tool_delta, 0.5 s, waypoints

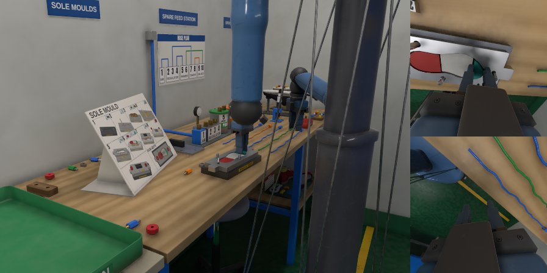R 401 364 1484, 0 100 1, -36 -1 93, 38. L 151 423 1334, 0 100 0, 60 0 80, 24. Base. Camera 477, 0 27 96, 100 -1 0

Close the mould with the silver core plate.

R500500500500500500500 L500500497500501502515 B499500500
